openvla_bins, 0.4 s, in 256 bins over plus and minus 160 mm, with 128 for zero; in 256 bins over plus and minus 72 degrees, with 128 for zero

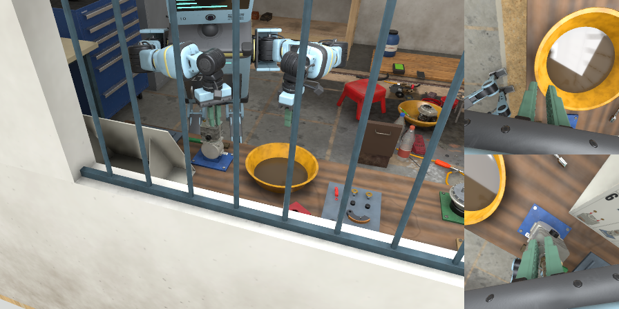R -58 -111 1259, 3 84 54, -90 26 -36, 11. L 197 -115 1291, 0 80 60, -49 52 -70, 16. Base. Camera 846, -1 -80 -60

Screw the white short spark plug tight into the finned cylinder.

131 135 114 121 139 132 65 128 128 128 128 128 128 36 127 128 128
